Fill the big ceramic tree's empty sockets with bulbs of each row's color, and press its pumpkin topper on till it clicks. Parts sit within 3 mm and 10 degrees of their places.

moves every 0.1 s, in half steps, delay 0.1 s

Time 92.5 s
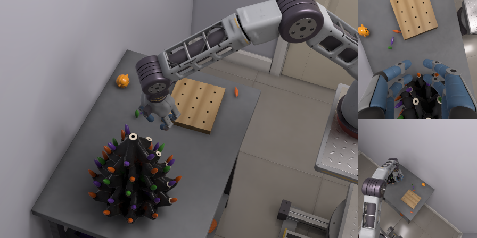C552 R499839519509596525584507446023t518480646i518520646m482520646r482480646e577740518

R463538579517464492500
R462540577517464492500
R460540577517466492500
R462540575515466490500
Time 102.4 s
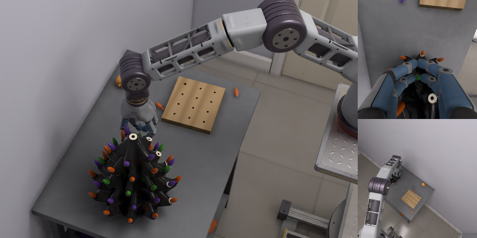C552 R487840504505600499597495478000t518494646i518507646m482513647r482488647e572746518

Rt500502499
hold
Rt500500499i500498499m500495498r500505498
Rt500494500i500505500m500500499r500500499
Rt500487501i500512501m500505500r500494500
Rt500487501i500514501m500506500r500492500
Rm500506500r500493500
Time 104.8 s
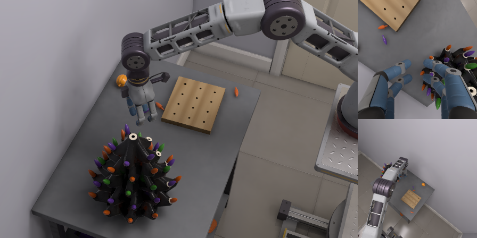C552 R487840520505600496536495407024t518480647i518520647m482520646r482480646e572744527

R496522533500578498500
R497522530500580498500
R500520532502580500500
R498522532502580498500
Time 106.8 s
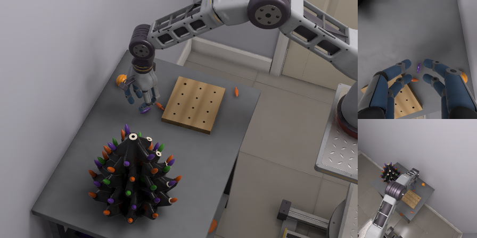C552 R485864552495600496429500571024t518480647i518520647m482520646r482480646e568752543

R500546502
R500532500
R500516500
R500506500
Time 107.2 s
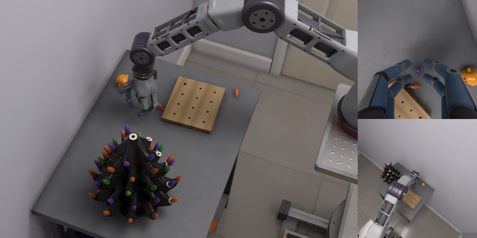C552 R485873553495600496438500578024t518480647i518520647m482520646r482480646e566756544

hold
hold
hold
R500502500
R500506502500502500500
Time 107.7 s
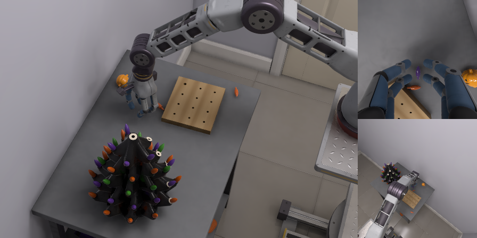C552 R485873553495600496438500578024t518480647i518520647m482520646r482480646e565757544

R500508502
R500510502500502500500
R500510502500502500500
R500510502
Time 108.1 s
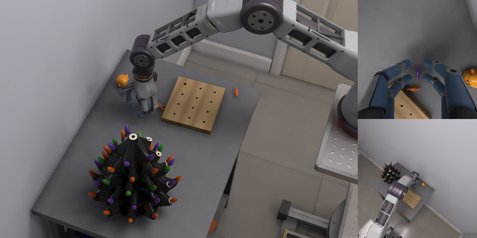C552 R485875553495600496439500579024t518480647i518520647m482520646r482480646e565757545

R498510502500502500500
R498512500
R500512500
R500510500
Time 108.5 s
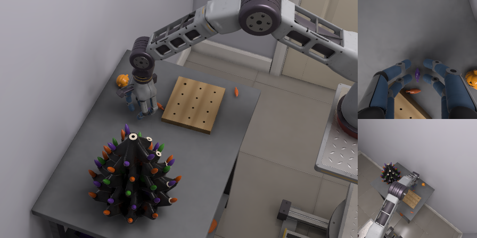C552 R485877553495600496440500580024t518480647i518520647m482520646r482480646e564759545

R500510500
R500508500
R500506500
R500506500
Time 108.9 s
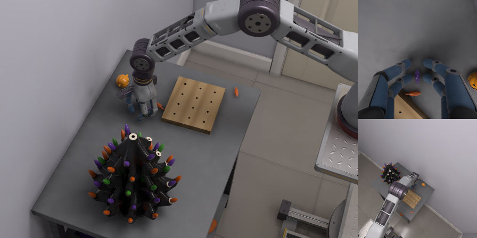C552 R485879553495600496440500580024t518480647i518520647m482520646r482480646e564760545

R500506500
R500506500
hold
R500500500
hold
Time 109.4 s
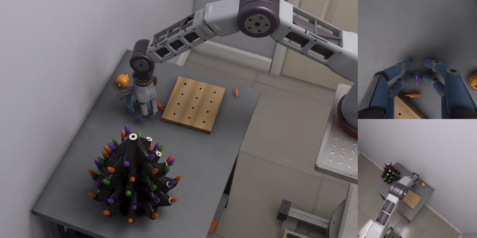C552 R485880553495600496440500580024t518480647i518520647m482520646r482480646e563761545

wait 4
Rt500502500i500498500m500499500r500501500
Rt500506500i500495500m500496500r500504500
Ri500495500r500505500
Rt500506500i500495500m500496500
Rt500506500i500495500m500496500r500505500
Rt500506500i500495500m500496500r500505500
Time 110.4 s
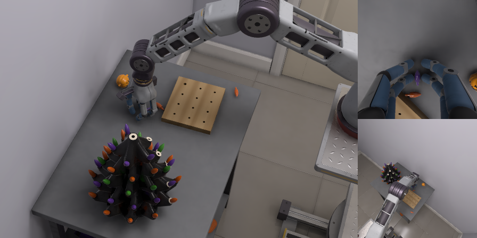C552 R485880553495600496440500580013t518486647i518515647m482516646r482484646e563761545

Rt500506500i500494500m500496500r500505500
Rt500505500i500494500m500495500r500502500
R500500500i500494500m500501500r500499500
R500490500t500502499i500498499m500497499r500503499
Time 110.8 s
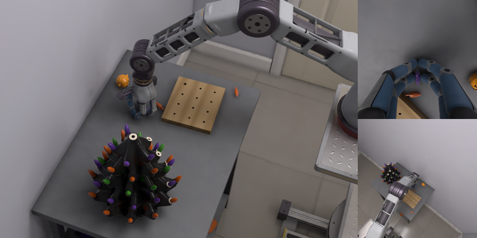C552 R485880553495600496440500580000t518494647i518509647m482513647r482487647e563761545

R502478500t500505497i500493496m500492497r500509497
R502456502498500500500t500504498i500496497m500494498r500507498
R502442504496498500500i500496498r500506498
R509444509488494503500
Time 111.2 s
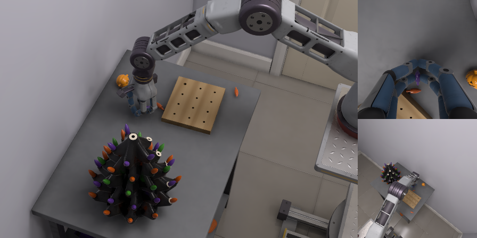C552 R485876553495600496440500580000t518495646i518508646m482512647r482488647e565758545

R520460516477488509500
R531474529465484514500
R538478536460480519500
R544480537454478521500
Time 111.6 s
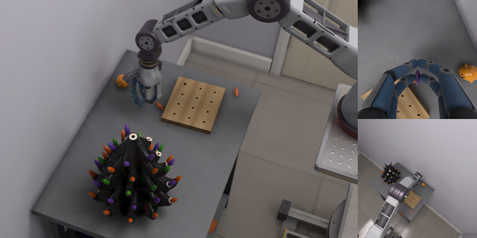C552 R489866556490598482434507575000t518495646i518508646m482512647r482488647e570751551

R548478535450478524500
R553478538445478530500
R559478538442476537500
R563484537440478543500
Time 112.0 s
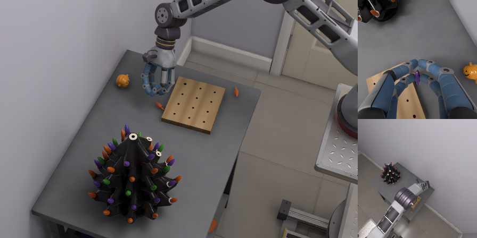C552 R498862562480584449421517559000t518495646i518508646m482512647r482488647e577748566

R564486533441482547500t500502499
R564488529443486549500
R561490523447488546500
R550502516456492539500
